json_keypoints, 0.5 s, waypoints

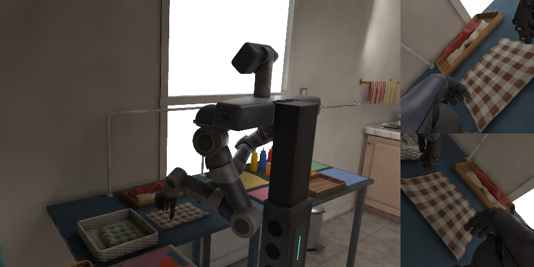R 292 -15 76, 7 1 -100, 98 19 7, 62, tips 14 8 124, 21 85 125, 4 85 125, -13 86 122, -27 87 109. L 336 177 77, 7 -2 -100, -93 37 -7, 62, tips 15 -8 124, 21 -85 125, 4 -85 125, -13 -85 122, -28 -88 109. Base. Camera -634 997 706, 68 -70 -22, -71 -70 4
{"right": {"points": [284.1, -15.8, 195.6, 251.8, -22.5, 73.1, 332.2, -6.7, 78.6], "thumb": [14.5, 8.2, 124.4], "index": [20.9, 85.5, 125.4], "middle": [3.9, 85.2, 125.5], "ring": [-12.7, 86.1, 121.7], "little": [-26.9, 87.2, 109.1]}, "left": {"points": [327.9, 180.2, 196.4, 298.1, 192.3, 73.8, 373.9, 162.4, 79.7], "thumb": [14.7, -8.3, 124.1], "index": [21.0, -84.9, 125.4], "middle": [3.9, -85.0, 125.4], "ring": [-12.6, -85.5, 121.8], "little": [-28.0, -87.9, 109.5]}, "base": [0.0, 0.0, 0.000]}

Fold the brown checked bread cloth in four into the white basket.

{"right": {"points": [301.9, 15.8, 202.4, 277.7, -9.9, 80.5, 334.7, 49.2, 84.4], "thumb": [14.6, 8.1, 124.4], "index": [20.9, 85.7, 125.4], "middle": [3.9, 85.7, 125.5], "ring": [-12.6, 86.4, 121.7], "little": [-27.4, 88.0, 109.1]}, "left": {"points": [384.7, 156.2, 206.4, 361.7, 182.3, 84.5, 416.6, 121.5, 88.7], "thumb": [14.8, -8.1, 124.1], "index": [20.9, -84.7, 125.4], "middle": [3.9, -84.7, 125.4], "ring": [-12.6, -85.1, 121.8], "little": [-27.9, -87.3, 109.5]}, "base": [0.1, 0.1, 0.000]}
